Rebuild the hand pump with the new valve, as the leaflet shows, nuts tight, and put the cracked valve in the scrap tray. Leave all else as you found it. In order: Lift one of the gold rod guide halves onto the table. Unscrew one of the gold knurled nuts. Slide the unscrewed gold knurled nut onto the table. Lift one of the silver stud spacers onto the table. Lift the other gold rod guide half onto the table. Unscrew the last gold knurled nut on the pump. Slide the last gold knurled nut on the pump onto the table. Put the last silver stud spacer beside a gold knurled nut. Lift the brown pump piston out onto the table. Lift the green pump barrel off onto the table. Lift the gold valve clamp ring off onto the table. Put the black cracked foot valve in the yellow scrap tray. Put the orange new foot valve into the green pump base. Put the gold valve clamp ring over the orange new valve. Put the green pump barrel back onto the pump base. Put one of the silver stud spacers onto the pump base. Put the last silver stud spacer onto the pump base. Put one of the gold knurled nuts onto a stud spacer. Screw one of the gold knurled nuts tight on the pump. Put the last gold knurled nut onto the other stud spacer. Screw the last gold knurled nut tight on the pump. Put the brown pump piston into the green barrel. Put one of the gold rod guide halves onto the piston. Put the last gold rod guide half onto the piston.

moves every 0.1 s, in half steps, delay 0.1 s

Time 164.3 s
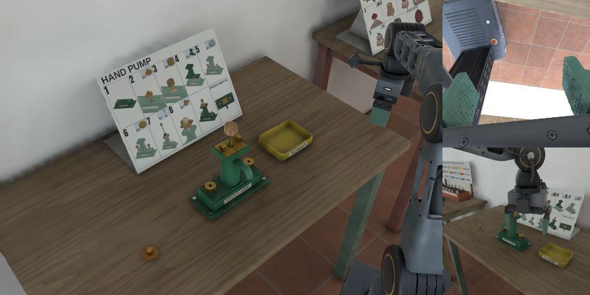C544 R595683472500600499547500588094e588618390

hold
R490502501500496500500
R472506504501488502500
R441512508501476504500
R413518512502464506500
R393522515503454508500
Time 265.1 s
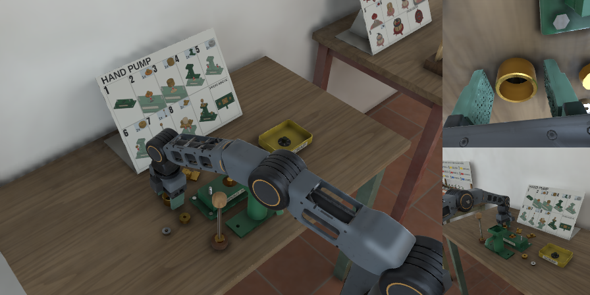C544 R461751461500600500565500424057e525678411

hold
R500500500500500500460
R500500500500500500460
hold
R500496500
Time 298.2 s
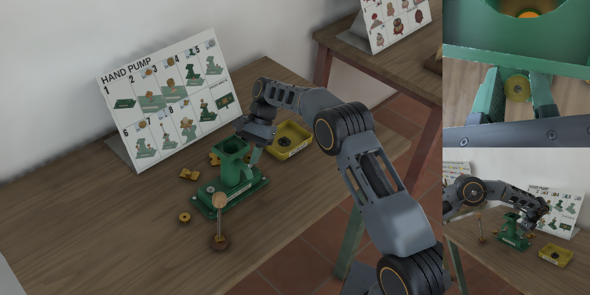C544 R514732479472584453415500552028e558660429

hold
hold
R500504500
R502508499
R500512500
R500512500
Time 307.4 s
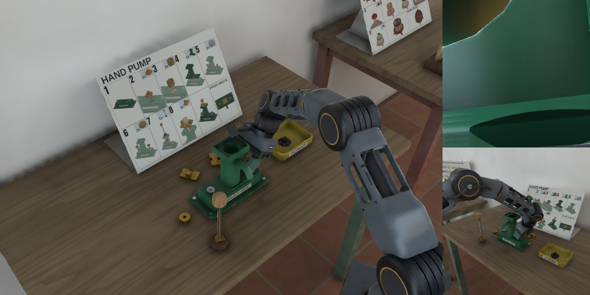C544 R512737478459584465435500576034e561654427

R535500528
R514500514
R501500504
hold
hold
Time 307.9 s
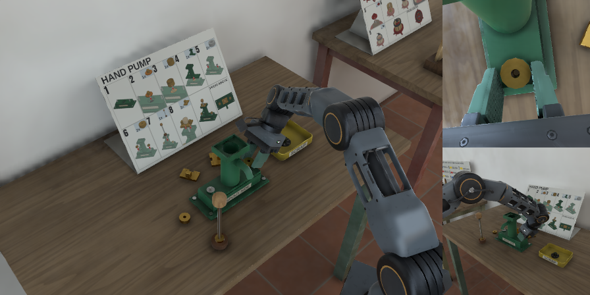C544 R517737482459584465435500576033e563657429

hold
R495500504
R489500504
R474500486
R459500468
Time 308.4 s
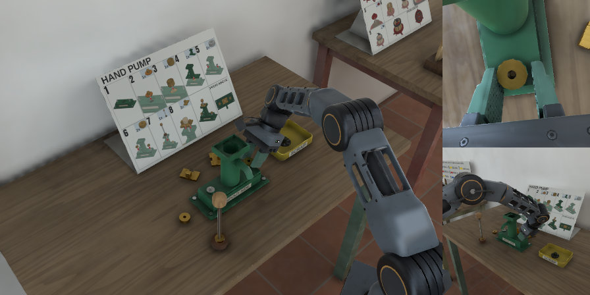C544 R515738482459584464435501576034e561657429

R469498466
R498498482
R529500509
R542500530
R532502531
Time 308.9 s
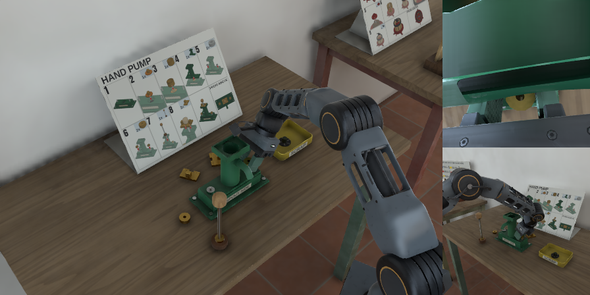C544 R515737480458584465435500576034e562655428

R505500520
R472500493
R458500470
R469500466
R497500480
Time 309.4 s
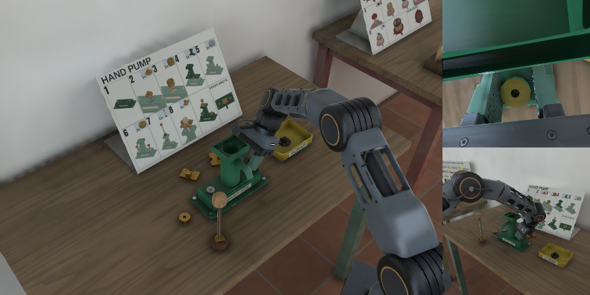C544 R511738478459584464435500576033e560655427

R528500507
R543500531
R532500531
R507500519
R472500493
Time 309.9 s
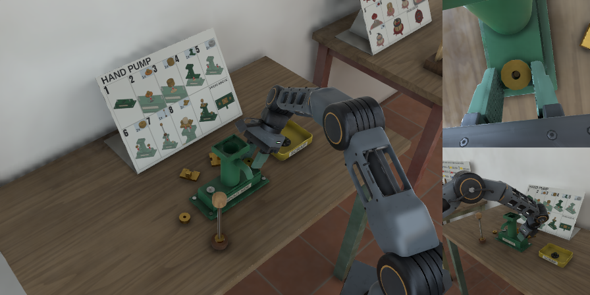C544 R516737483459584465435500576033e562657430

R458500470
R469500466
R497500480
R528500507
R542500530
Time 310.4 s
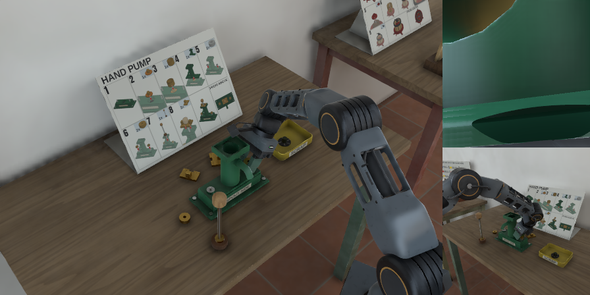C544 R512738478458584465435500576034e561654427

R532500531
R507500519
R472500493
R457500469
R469500466
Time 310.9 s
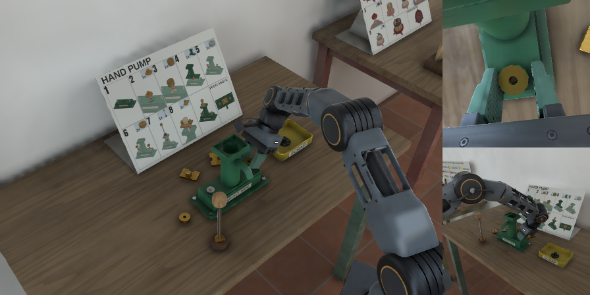C544 R512738480459584464435501576034e560656428

R497500480
R529498509
R542498530500498500500
R530500523500486500500
R505502507500470500500
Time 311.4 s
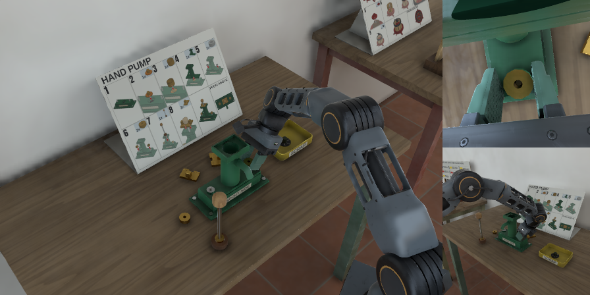C544 R516737481460584463432500573034e562657429

R492502496499462498500
R492502494499464498500
R497500497500478500500
hold
hold
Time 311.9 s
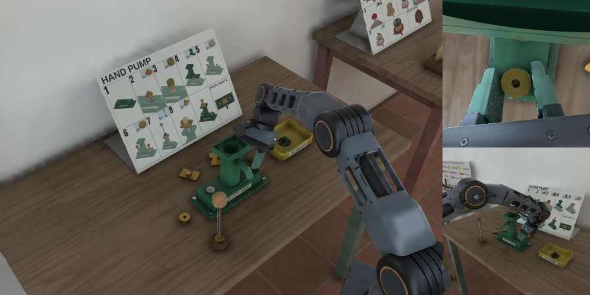C544 R515738481470584455417500556033e559663431

hold
R500500500500500500467
hold
hold
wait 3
R500500500500502500500
